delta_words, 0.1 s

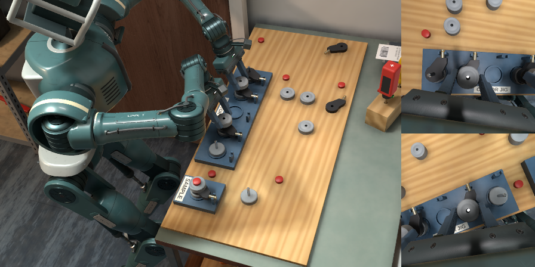R -91 1295 1174, 33 93 -19, -51 1 -86, 49. L -30 1294 1333, 32 93 -19, -51 0 -86, 49. Base. Camera 1390, -9 75 65, 99 12 0

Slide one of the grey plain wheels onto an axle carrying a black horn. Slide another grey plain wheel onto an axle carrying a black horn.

R down 3 close 10 L left 1 down 3 tipaway 0 close 10 B500500500
